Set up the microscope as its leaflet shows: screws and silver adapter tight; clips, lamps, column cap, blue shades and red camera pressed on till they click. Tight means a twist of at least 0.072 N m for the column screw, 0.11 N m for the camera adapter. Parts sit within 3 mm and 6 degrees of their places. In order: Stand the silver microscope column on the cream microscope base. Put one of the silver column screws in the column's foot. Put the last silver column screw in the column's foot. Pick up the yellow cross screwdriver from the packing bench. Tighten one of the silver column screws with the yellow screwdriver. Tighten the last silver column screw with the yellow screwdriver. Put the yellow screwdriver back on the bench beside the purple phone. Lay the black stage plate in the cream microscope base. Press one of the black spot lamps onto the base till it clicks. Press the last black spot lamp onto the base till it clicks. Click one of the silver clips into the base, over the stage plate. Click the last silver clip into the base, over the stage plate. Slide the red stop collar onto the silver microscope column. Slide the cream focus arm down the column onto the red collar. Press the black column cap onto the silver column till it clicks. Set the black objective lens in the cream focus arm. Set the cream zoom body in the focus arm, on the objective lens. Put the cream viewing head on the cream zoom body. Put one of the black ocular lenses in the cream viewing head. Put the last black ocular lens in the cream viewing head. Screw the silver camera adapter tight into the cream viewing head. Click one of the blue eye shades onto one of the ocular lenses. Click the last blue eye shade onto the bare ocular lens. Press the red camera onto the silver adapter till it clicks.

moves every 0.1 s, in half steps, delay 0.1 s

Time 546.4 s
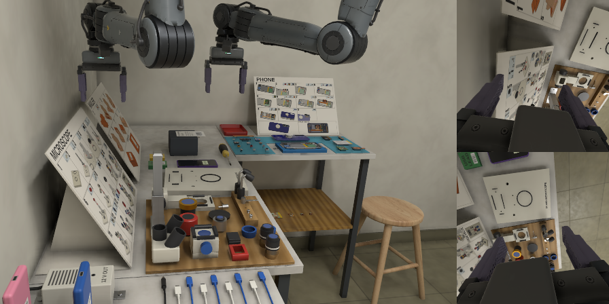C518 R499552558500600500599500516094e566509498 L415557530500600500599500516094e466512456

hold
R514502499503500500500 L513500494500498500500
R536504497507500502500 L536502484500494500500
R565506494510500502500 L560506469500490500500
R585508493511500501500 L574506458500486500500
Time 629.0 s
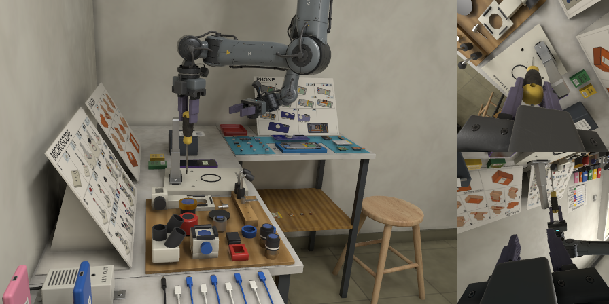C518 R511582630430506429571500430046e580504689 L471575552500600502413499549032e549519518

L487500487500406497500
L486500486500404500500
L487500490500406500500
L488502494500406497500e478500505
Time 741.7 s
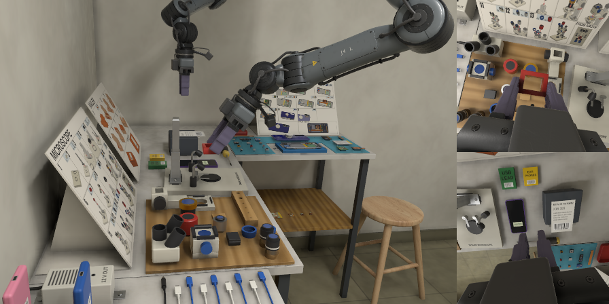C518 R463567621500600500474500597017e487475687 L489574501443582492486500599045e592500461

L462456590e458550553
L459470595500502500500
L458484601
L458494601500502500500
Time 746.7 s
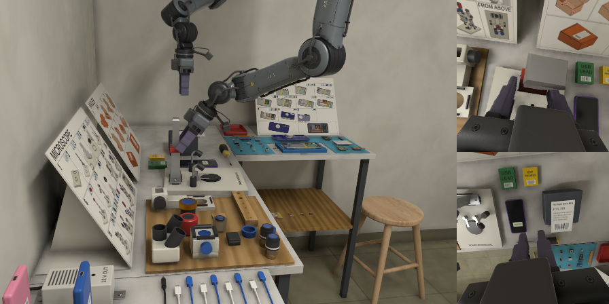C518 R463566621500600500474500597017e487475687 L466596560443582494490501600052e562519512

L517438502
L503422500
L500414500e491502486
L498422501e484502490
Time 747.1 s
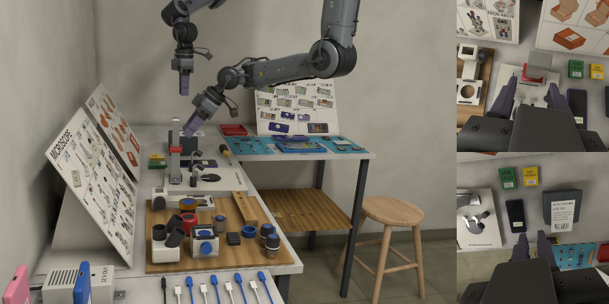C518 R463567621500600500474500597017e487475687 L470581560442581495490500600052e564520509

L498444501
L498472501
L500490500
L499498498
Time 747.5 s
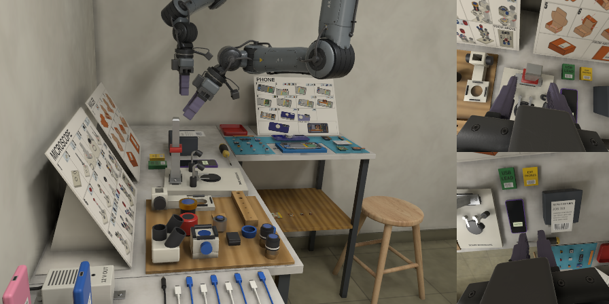C518 R463567621500600500474500597017e487475687 L470572561442581495490500600052e562520508

hold
hold
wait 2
L497500500
hold
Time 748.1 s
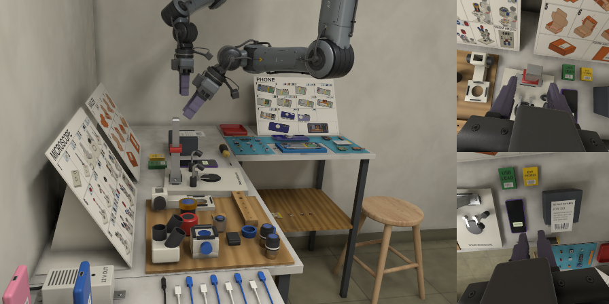C518 R463567621500600500474500597017e487475687 L469571560442581494490500600052e562520508

hold
hold
hold
B498503493
B494507481
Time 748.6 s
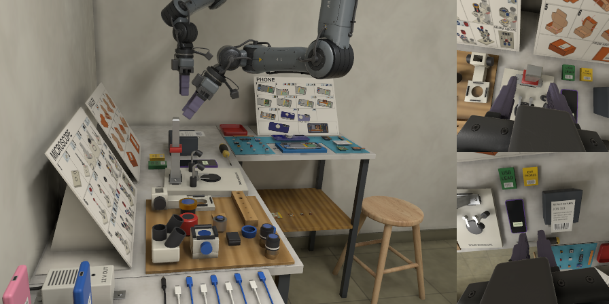C518 R463566622500600500475500597017e488475687 L469571561442581495491500600052e562520508

B490512468
B486517457
B483521446
B481525437
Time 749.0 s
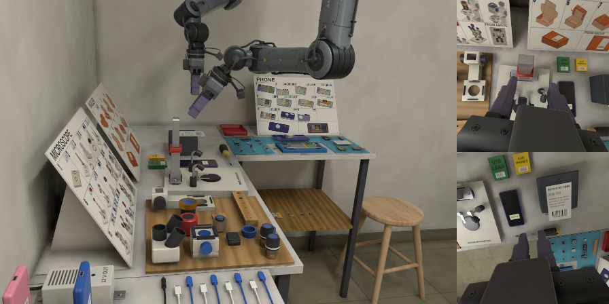C518 R478566627500600500487500599017e510475689 L476571566442581502503500600052e561520503

B479527431
B478529427
B478529425
B478529426
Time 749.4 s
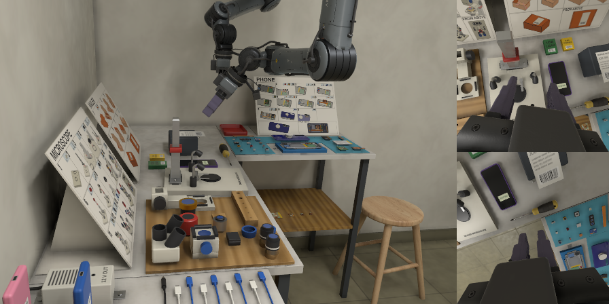C518 R505567633500600500509500600017e550475686 L490571574444581514525500597052e558520493

B479528430
B481525435
B483522443
B485518452
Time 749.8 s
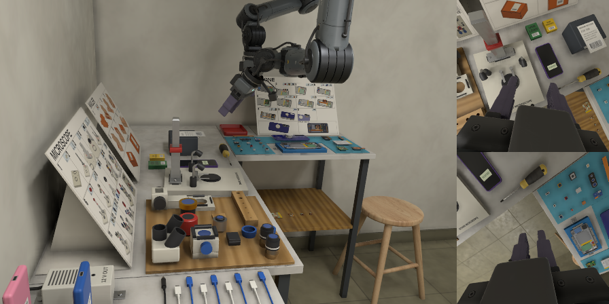C518 R530567632500600500529500596017e584475676 L503571577448581525544500590052e554520485

B489514463
B493509476
B497504490
hold
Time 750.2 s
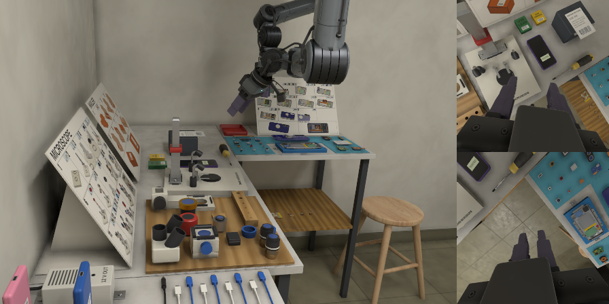C518 R539567631500600500536500593017e597475670 L508571578450581530551500586052e552520482

hold
L486512480500494497500 B500500500
L472526456499486493500
L457538434497480490500
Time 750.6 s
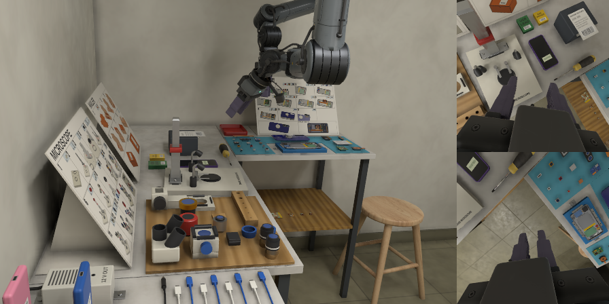C518 R539567631500600500536500593017e597475670 L505574574450583527546499589052e552520479

L449544425497478487500
L446548418497476487500
L445550416497474487500
L445550416497474487500
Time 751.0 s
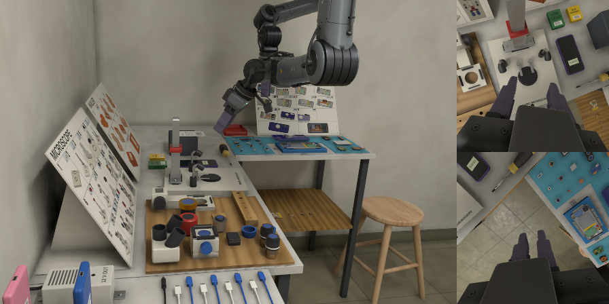C518 R539567631500600500536500593017e597475670 L493584556455588516529497596052e554519472

L446550418497474487500
L446550418497474487500
L446548418497474487500
L445548416497474487500e503500503
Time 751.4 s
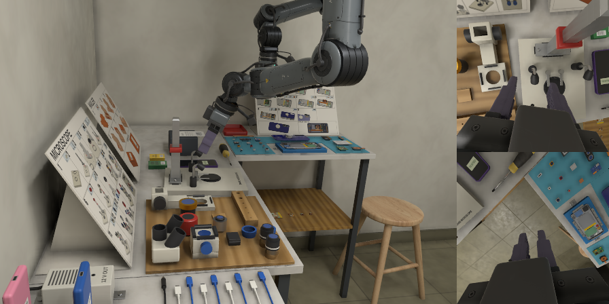C518 R539567631500600500536500593017e597475670 L482595538462592506509497600052e557519470

L446548418499474486500e496502511
L447548419497476487500
L451546424498476488500
L461536439500480490500
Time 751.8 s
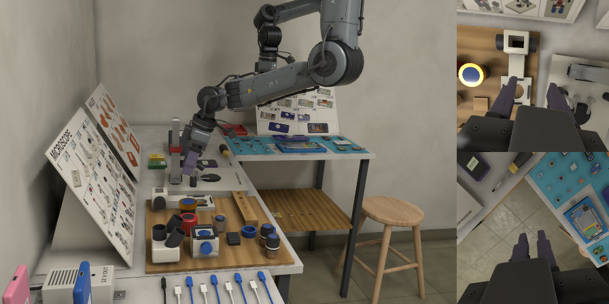C518 R539567631500600500536500593017e597475670 L470606520471596498490499599052e555520474

L472524456499486493500
L485512479
hold
L500500500
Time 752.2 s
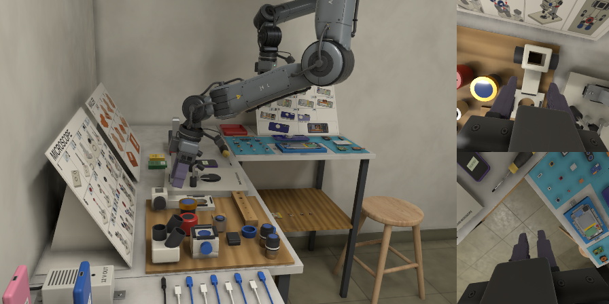C518 R539567631500600500536500593017e597475670 L466609514474597496484499599052e552520476

hold
hold
hold
L501520502
L500542500499500498500
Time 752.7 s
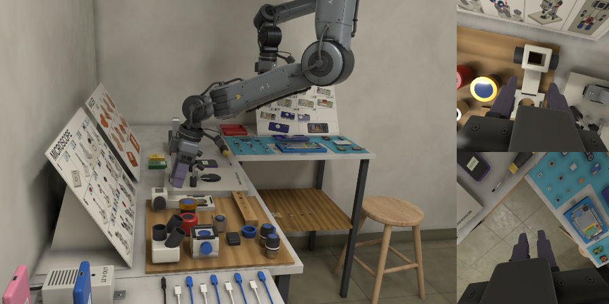C518 R539567631500600500536500593017e597475670 L466610514474597496484500599052e552520477

L498552501
L498552501
L502548499
L500540500
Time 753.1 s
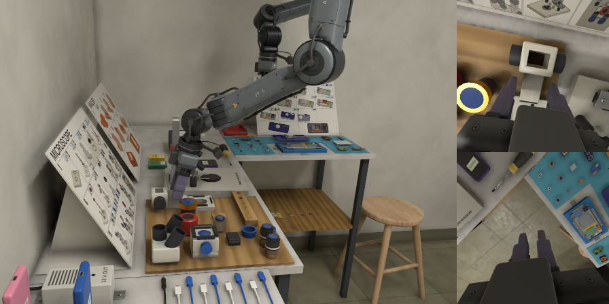C518 R539567631500600500536500593017e597475670 L466621514475597496484500599052e547520481

L500522500
L500506500
hold
L500500500500500500460
